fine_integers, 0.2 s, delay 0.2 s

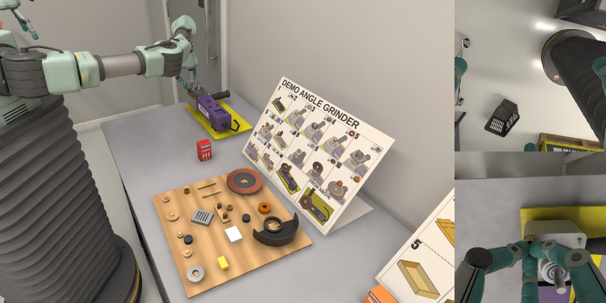R 617 -352 112, 0 0 -100, 27 -96 0, 0, tips 0 -9 146, 7 4 145, -7 3 145. L 392 227 338, 0 0 -100, 0 -100 0, 142, tips 0 82 147, 71 -41 147, -71 -41 147. Base. Camera -449 -882 663, 75 25 -61, 32 -95 0
61650,-35232,11168,31121,4231,-64,2,0,-895,14559,673,356,14529,-660,349,14538,39156,22711,33801,31404,5,-35,14210,0,8201,14657,7109,-4105,14653,-7109,-4104,14653,0,0,0

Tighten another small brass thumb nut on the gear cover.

61612,-35209,9913,31245,-3231,-27,309,0,-934,14653,853,460,14624,-839,454,14632,39089,22754,33815,31409,5,-33,14210,0,8202,14656,7110,-4105,14652,-7109,-4104,14653,3,-5,-2
